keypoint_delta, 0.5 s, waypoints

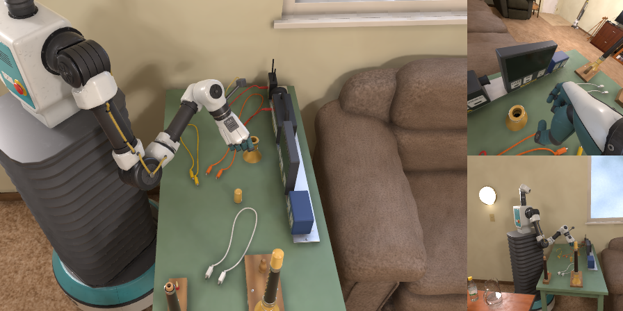R 44 1043 944, 18 95 24, 56 10 -82, 24, tips 16 19 107, 16 74 108, 6 44 74, -10 40 66, -22 39 59. Base. Camera 1922, 1 76 65, 100 -1 0

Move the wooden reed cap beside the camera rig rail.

R498499499498499505503500497t500500501i500500500m500500500r500500500l500500499 B464453406
